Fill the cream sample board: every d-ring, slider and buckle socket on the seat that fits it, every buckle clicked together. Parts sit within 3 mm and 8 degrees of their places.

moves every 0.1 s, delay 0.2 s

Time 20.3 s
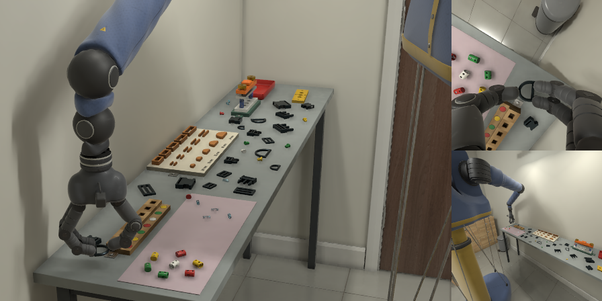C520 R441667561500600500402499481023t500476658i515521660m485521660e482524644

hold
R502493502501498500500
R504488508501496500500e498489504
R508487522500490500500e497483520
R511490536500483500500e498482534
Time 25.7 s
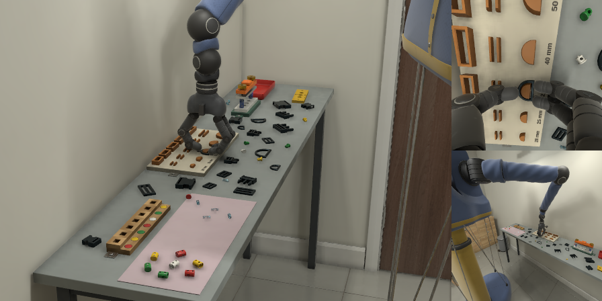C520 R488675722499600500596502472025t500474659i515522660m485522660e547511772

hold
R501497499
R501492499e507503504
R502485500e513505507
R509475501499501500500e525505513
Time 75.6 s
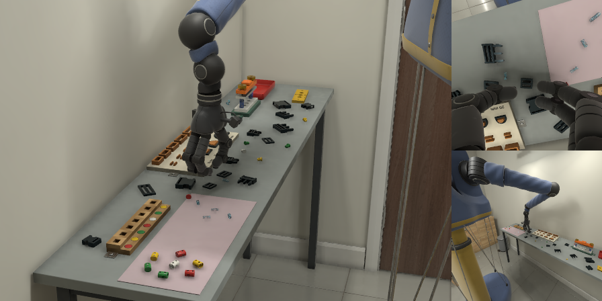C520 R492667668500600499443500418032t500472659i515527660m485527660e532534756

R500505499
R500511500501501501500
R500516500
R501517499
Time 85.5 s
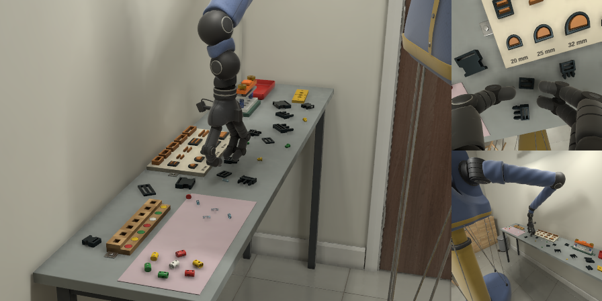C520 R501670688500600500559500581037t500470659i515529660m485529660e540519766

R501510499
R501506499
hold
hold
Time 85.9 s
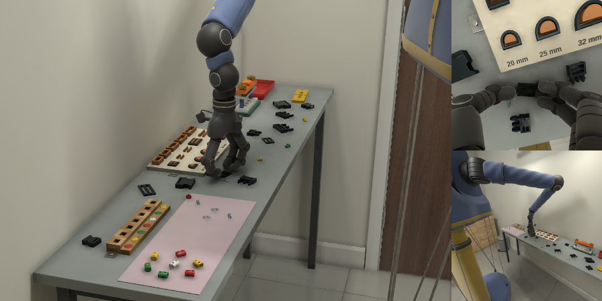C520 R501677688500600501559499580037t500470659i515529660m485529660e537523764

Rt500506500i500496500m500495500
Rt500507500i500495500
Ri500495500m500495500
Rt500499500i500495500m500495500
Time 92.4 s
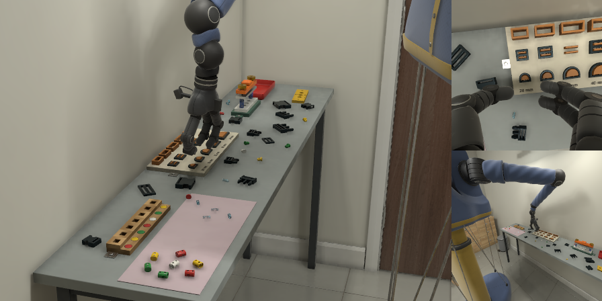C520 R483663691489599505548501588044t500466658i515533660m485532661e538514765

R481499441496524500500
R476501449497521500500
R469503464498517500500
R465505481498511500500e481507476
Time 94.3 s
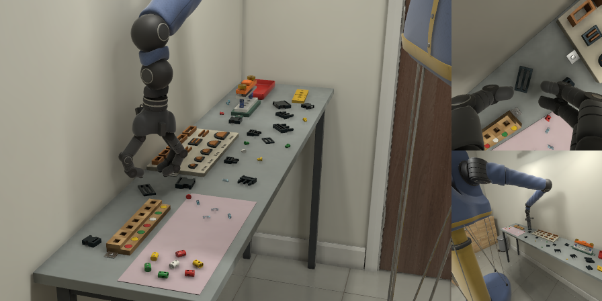C520 R456667660492600503585506552044t500466658i515533660m485532660e510524736

R495510501
R493514502500501499500
R495516500
R498515499
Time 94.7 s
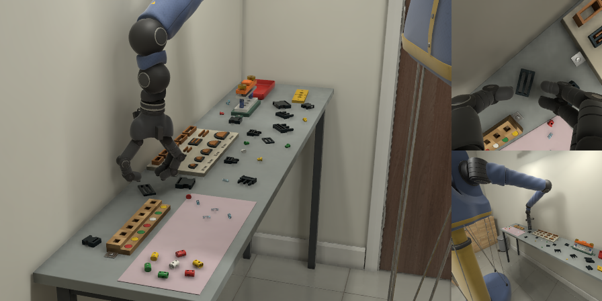C520 R454671660492600502585506552044t500466658i515533660m485532660e510525735

R500511500
R502506500
hold
hold
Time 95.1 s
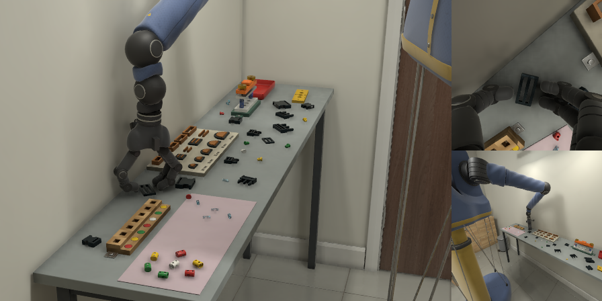C520 R452677661493600502586505551044t500466658i515533660m485532660e509529732

Rt500505500i500495499m500496500
Rt500513500i500488499m500488500
Ri500488499
Rt500499500i500501500m500501500
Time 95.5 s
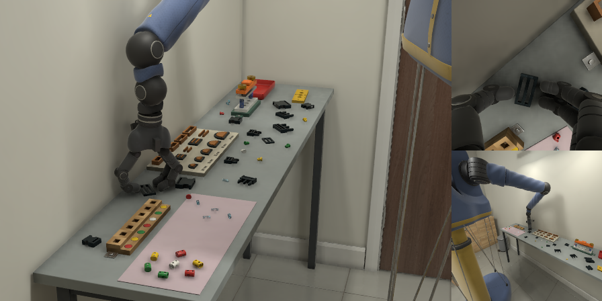C520 R452678661493600502586505551040t500468658i515531660m485530660e509530732

Rt500498499i500501500m500501500
Rt500501498i500499499m500499499
Rt500506497i500494498m500495498
Rt500502500i500497500m500497500
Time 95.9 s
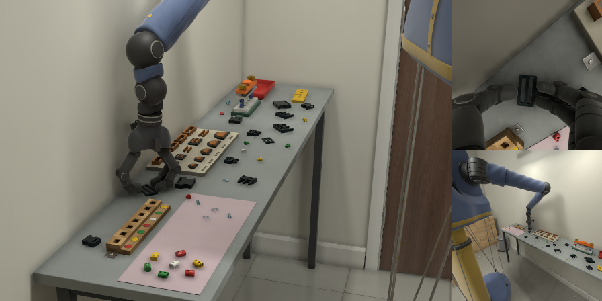C520 R452678661493600502586505551031t500473658i515526660m485526660e509530732

Rt500499502i500500501m500501501
Rt500501500m500499500
Rt500503499i500498499m500498499
Rt500506497i500495498m500495498
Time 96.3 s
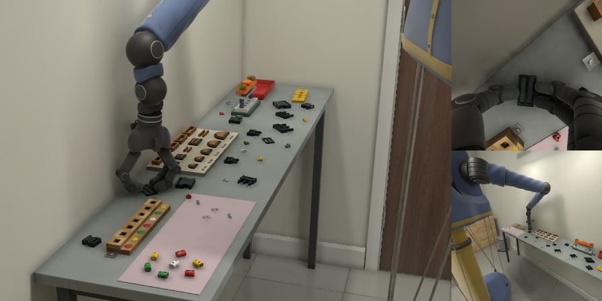C520 R452678661493600502586505551026t500475658i515523660m485524660e509530732

Rt500506498
R500498499
Rm500496499
R501497499
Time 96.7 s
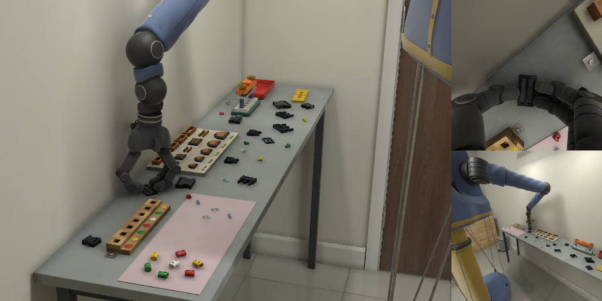C520 R452678661493600502586505551025t500476658i515523660m485523659e509530732

R502496499
R502494499
R504490499
R507482498e502490506
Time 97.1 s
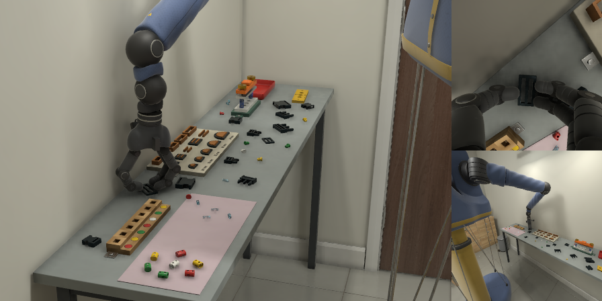C520 R452677661493600502586505551024t500476659i515523660m485523659e509529732

R509476497e502486507
R507479497
R504487497
R502494498
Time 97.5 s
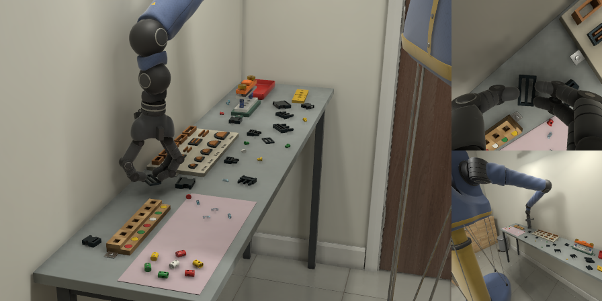C520 R455669660492600502586506551024t500476659i515523660m485523659e510525735

hold
R501499500
hold
R502498499
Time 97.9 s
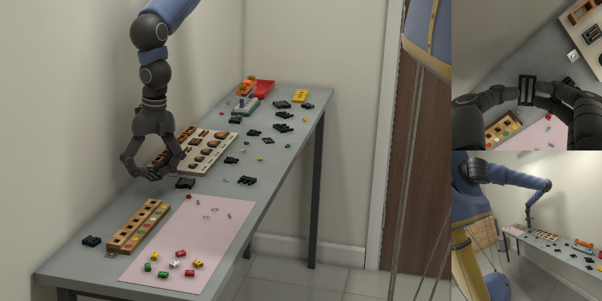C520 R455667660493600502586505551024t500476659i515523660m485523659e510523735

R506497499
R512496500
R527493506500503501500
R542491515500506501500
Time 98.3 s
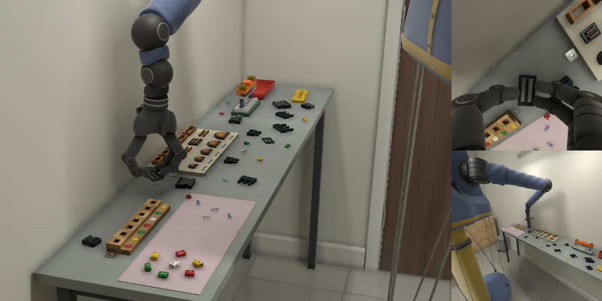C520 R457667660493600502586505551024t500476659i515523660m485523659e510523736

R547491529500509501500e532495537
R543493542500512501500e539492542
R532496550500513501500
R523499554500513501500
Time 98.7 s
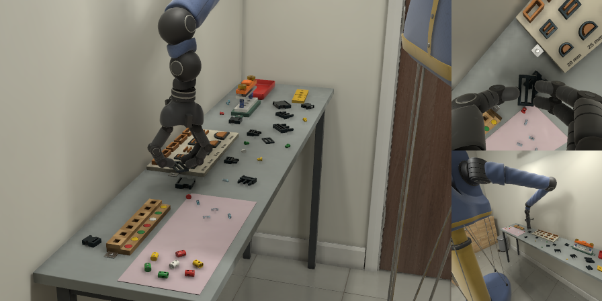C520 R474664670491600503591507541024t500476659i515523660m485523659e520522748

R519500555500513501500
R519499556501513502500t500507497e545493533
R518498555501513502500e543491529
R518498556500513502500e546491528
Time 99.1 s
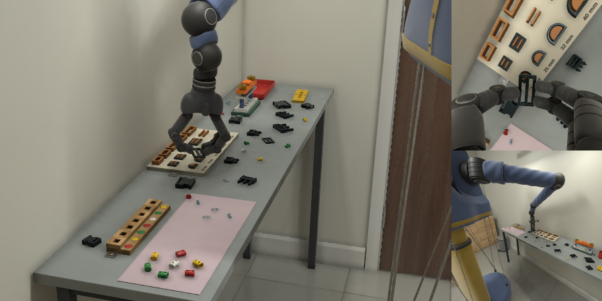C520 R484664694490599505597509522024t500476659i515523660m485523659e539519765

R518499556500513502500
R519499556500513502500
R518498555500513502500
R517498555500513503500
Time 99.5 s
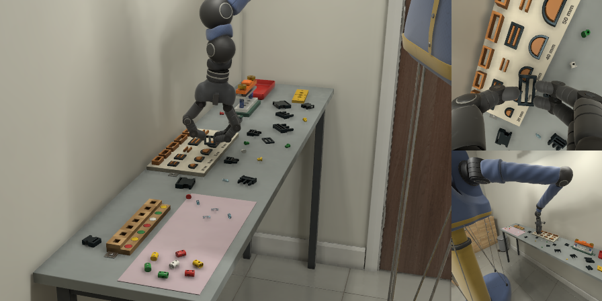C520 R492664720488599507599512502024t500476659i515523660m485523660e559515778

R515500555501513503500
R511501554501512503500
R499504546500510502500
R487507538500507502500e499498500
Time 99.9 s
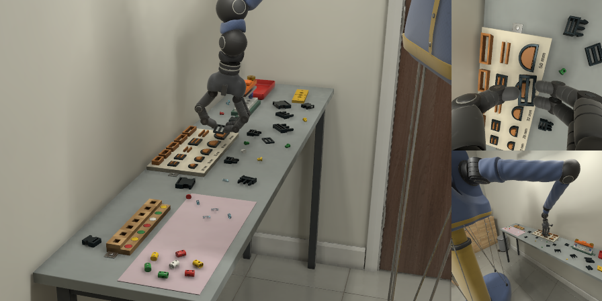C520 R498664745486599509597516482024t500476659i515523660m485523660e579513786

R478509524500504501500
R474508513
R482505505
R491501502
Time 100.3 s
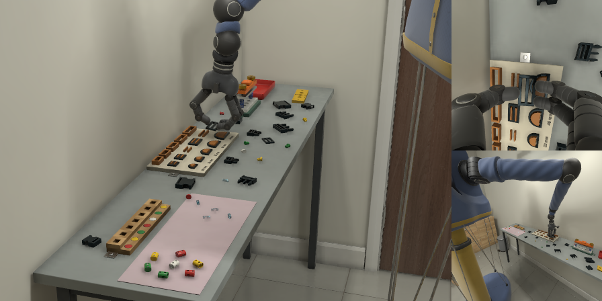C520 R491668760485598510595517473024t500476659i515523660m485523660e581512787

R498498500
hold
hold
hold
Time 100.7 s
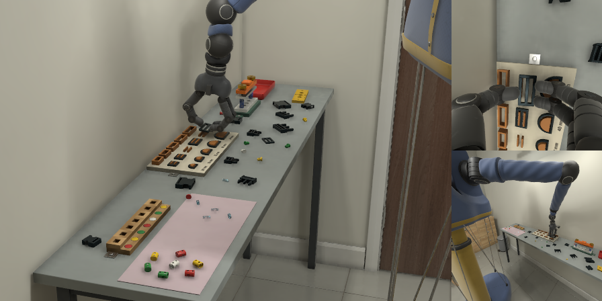C520 R487669762485598510595517473024t500476659i515523660m485523660e577513785

R500499499
hold
hold
R501498499
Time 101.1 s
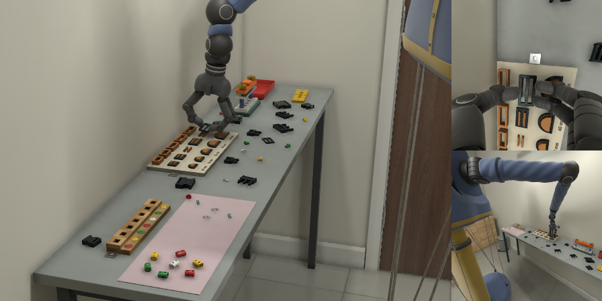C520 R487670762485598510595517473024t500476659i515523660m485523660e577513785

R500498499
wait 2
R501498499
R500498499
R498499500500501500500
R497500501
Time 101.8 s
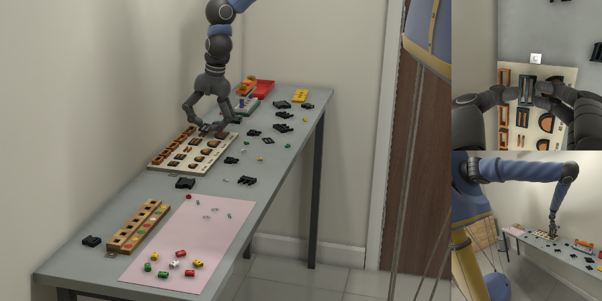C520 R487670761485598510595517473024t500476659i515523660m485523660e576513785

R497501501499501499500
R498501500
R499503499
R501504499
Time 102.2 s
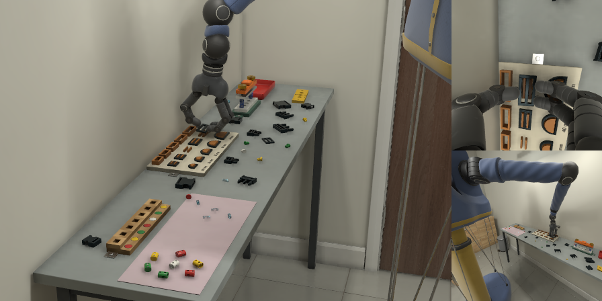C520 R485670762486599509594516471024t500476659i515523660m485523660e575514785

R502503499
hold
hold
hold
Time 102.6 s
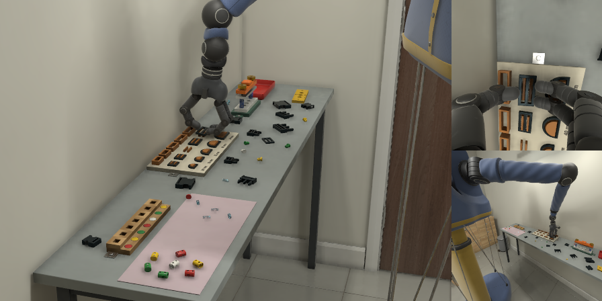C520 R485673762486599509594516471024t500476659i515523660m485523660e573515784

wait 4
Rt500503498i500498499m500498499
Rt500501500i500499500m500499500
Rt500498500i500502500m500502500
Rt500497500i500503500m500503500
Rt500496500
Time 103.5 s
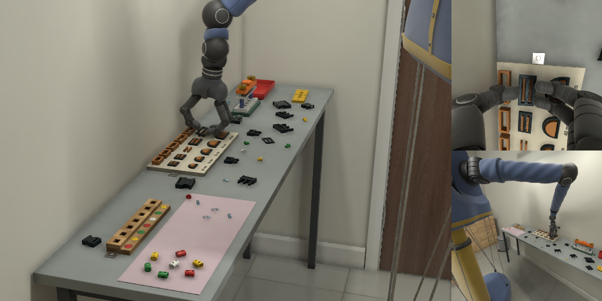C520 R485673762486599509594516471025t500476659i515523660m485523660e573515784

hold
Ri500501500
hold
R501495499
R502490499
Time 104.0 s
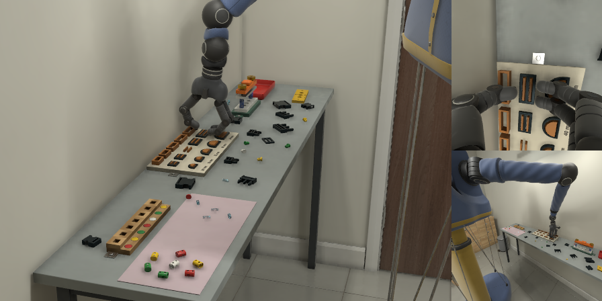C520 R485673762486599509594516471031t500472659i515526660m485526660e573515784

R507483499499504500500
R515476497498510500500
R528477495497518500500t500493500i500508500m500508500
R541485493495528499500
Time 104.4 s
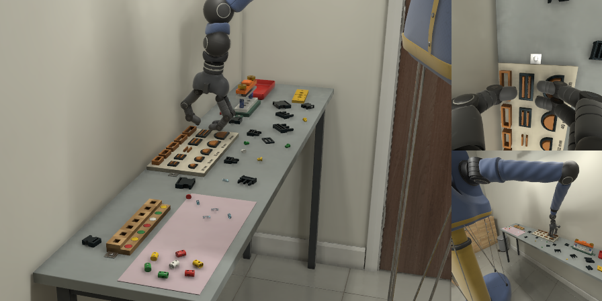C520 R487668762486599509593516467032t500472659i515526660m485526660e576513785

R550493492494535498500
R555497492493538497500
R556499491494539497500t500499500
R556499491495538496500
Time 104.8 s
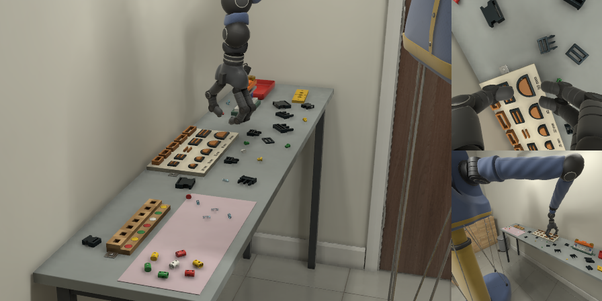C520 R506662759491599506569511429045t500466659i515534660m485533660e590510789

R550501492495534496500
R540505494497527497500
R527508496498519498500
R513508498499510498500
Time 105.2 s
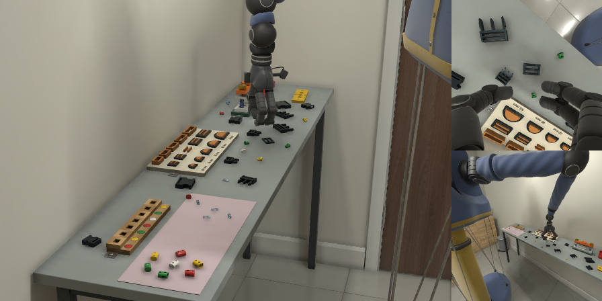C520 R529663756498600502522502402047t500465659i515534660m485534660e604507792

R506506499
hold
hold
hold
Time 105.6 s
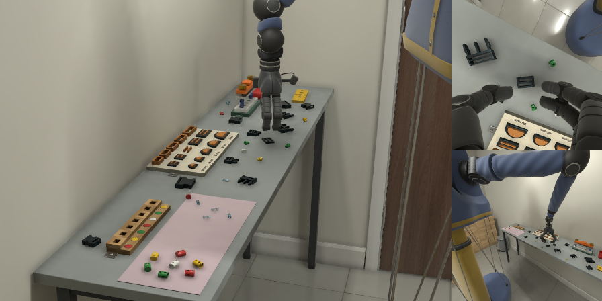C520 R534667756500600501509500400047t500465659i515534660m485534660e605507792

hold
R500501499
R500505499
R501511500
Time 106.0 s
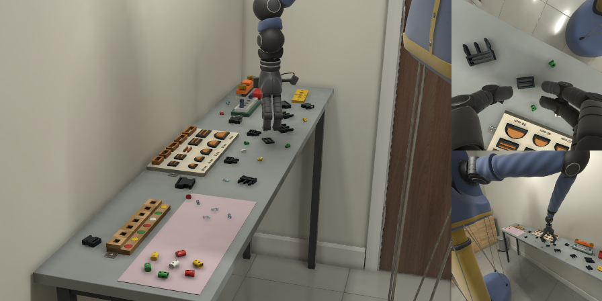C520 R534667756500600500509500400047t500465659i515534660m485534660e605507792

R501516500499500501500
R500517500
R500515500
R501510499
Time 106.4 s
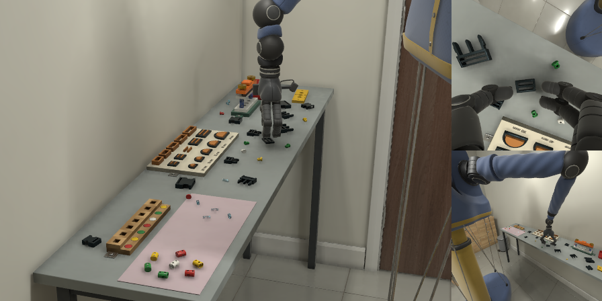C520 R534673756500600499509499400047t500465659i515534660m485534660e602509792

R501505499
hold
hold
Rt500503500i500496500m500496500
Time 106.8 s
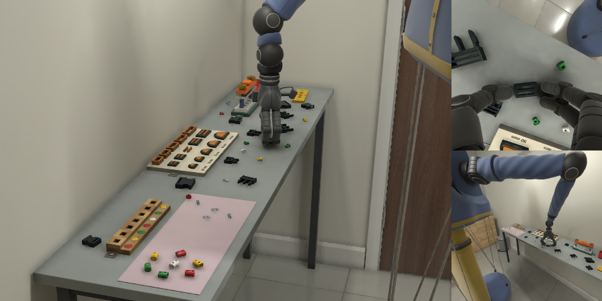C520 R534678756500600499509499400047t500465659i515534660m485534660e599511791

R501499499t500510500i500490500m500490500
Rt500501500i500499500m500499500
Rt500503500i500498500m500498500
Rt500499500i500499500m500499500
Rt500503499i500496499m500496499
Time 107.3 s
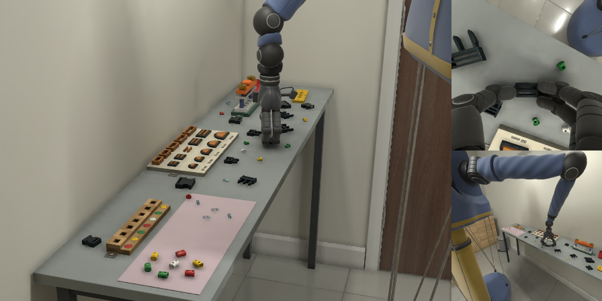C520 R534678756500600499509500400035t500471659i515528660m485528660e599511791

Rt500502500i500497500m500497500
Rt500500499i500499500m500500501
Rt500502499i500498500m500498500
Rt500505498i500497499m500496499
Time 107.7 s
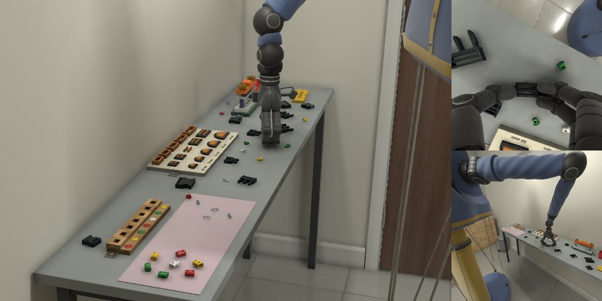C520 R534678756500600500509500400035t500470659i515527660m485527660e599511791

Rt500506498i500495498m500495498
R501498500
Rt500507498i500494498
R501497499t500507497
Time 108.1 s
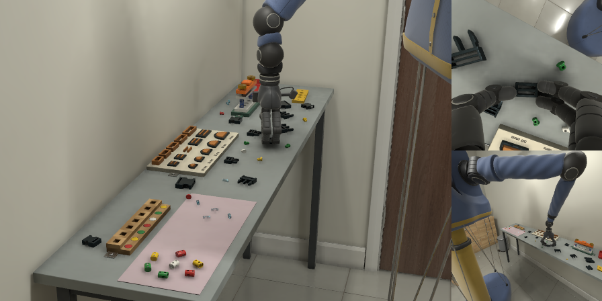C520 R534678756500600499509499400034t500470659i515527660m485527660e599511791

R501496499m500494498
R501493499
R501490499
R501482499
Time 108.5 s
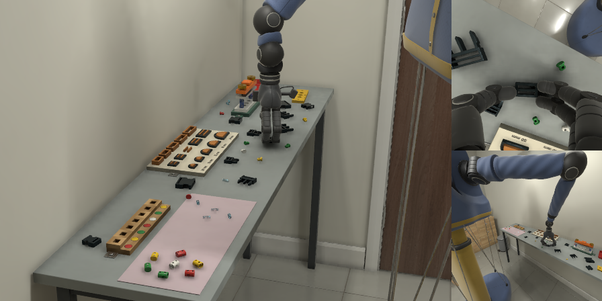C520 R534677756500600500509500400034t500470659i515527660m485527660e599510791

R500476499
R500479499
R501487499
hold
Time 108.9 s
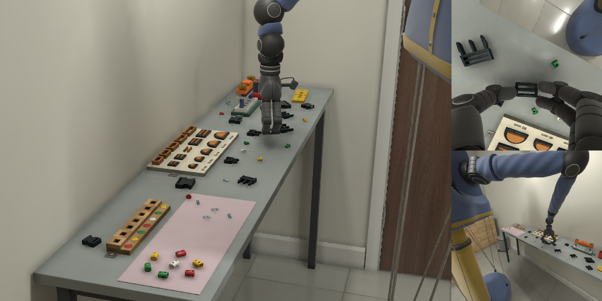C520 R534669756499600500509500400034t500470659i515527660m485527660e604508792

R501498499
hold
R501498499
R500497499
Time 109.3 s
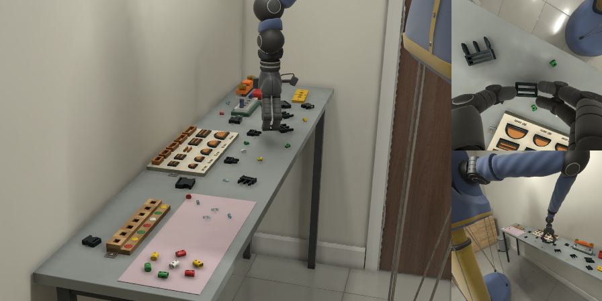C520 R534667756500600499509500400034t500470659i515527660m485527660e605507792

R497492497500501500500
R491487494501502501500
R477487488501505501500
R462491481501507501500
